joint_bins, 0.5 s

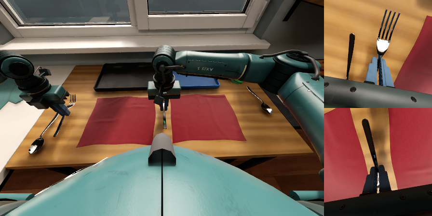R joints 84 17 -89 98 -96 90 -101, 416 -7 44, 0 0 -100, -4 100 0, 6. L joints 81 80 -86 112 87 -86 36, 388 387 46, 0 -1 -100, 7 -100 1, 6. Torso joints 310. Base. Head 0 52. Camera 105 0 432, 62 0 -78, 0 -100 0

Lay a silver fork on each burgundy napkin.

130 142 132 137 131 132 165 0 131 116 133 134 130 119 104 0 128 128 128 128 128 128
